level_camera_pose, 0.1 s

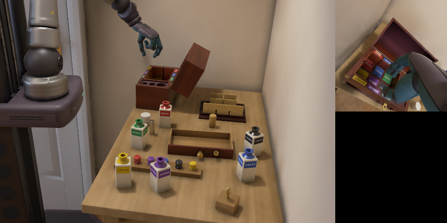R -60 482 1475, 0 100 0, 99 0 -14, 30, tips 15 25 124, 24 69 125, 6 69 125, -10 40 66, -21 39 59. Base. Camera 667, 1 45 89, 100 -3 0
R485620619500600500599500486030t500500500i500500500m500500500r500500500l500500500 B500500500

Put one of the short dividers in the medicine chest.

R491608618499600500600501503030r500500499
